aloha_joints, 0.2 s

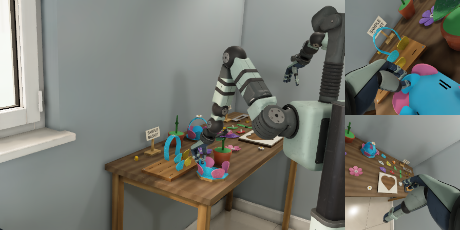R joints 153 25 55 88 68 -24 -30, 535 -172 390, 0 0 -100, 100 0 0, 81, tips 13 -10 103, 18 89 104, 3 90 105, -11 90 102. L joints 139 9 -11 130 8 19 25, 420 319 53, -9 -13 -99, -79 -59 15, 0, tips 12 -32 105, 20 -45 105, 6 -43 106, -9 -36 47. Torso joints 695. Base. Camera -1032 910 653, 93 -29 -24, -28 -96 5
[2.423, 0.157, -0.191, 2.268, 0.146, 0.339, 0.429, 0.00, 0.012, -0.032, 0.105, 0.020, -0.045, 0.105, 0.006, -0.043, 0.106, -0.009, -0.036, 0.047, 2.664, 0.444, 0.963, 1.537, 1.180, -0.414, -0.519, 1.00, 0.013, -0.010, 0.103, 0.018, 0.089, 0.104, 0.003, 0.090, 0.105, -0.011, 0.090, 0.102, 0.695, 0.000, 0.000, 0.000]

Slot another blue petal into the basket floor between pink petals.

[2.421, 0.157, -0.191, 2.267, 0.146, 0.340, 0.430, 0.00, 0.012, -0.032, 0.104, 0.019, -0.046, 0.105, 0.006, -0.044, 0.105, -0.009, -0.035, 0.048, 2.664, 0.443, 0.963, 1.536, 1.180, -0.414, -0.519, 1.00, 0.013, -0.010, 0.103, 0.018, 0.089, 0.104, 0.003, 0.090, 0.105, -0.011, 0.090, 0.102, 0.695, 0.000, 0.000, 0.000]
